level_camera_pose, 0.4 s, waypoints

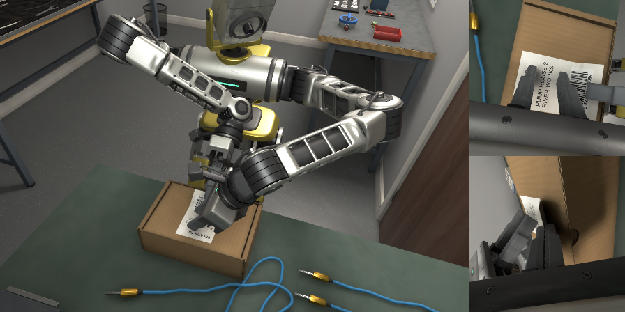R -30 539 456, -25 51 -82, 15 86 49, 0. L -52 535 393, -55 82 16, 29 0 96, 28. Base. Camera 1495, 3 68 74, 100 -4 0
R492635364475551418515586549000 L487634348445582516529500596028 B500500500

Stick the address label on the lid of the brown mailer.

R492633363475551418515586549014 L487635348445582516529500596028
